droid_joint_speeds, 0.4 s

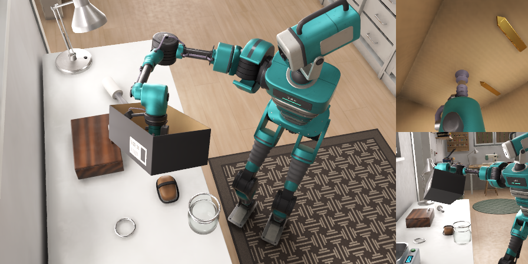R joints 132 69 -96 92 -83 68 -91, 512 -292 253, 47 21 -86, -79 -34 -52, 0. Torso joints 404. Camera 1100 172 1269, -56 -30 -77, -51 86 3

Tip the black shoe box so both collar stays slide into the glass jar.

[-0.11, -0.40, 0.18, -0.13, 0.01, -0.39, 0.03, 1.00, 0.000]
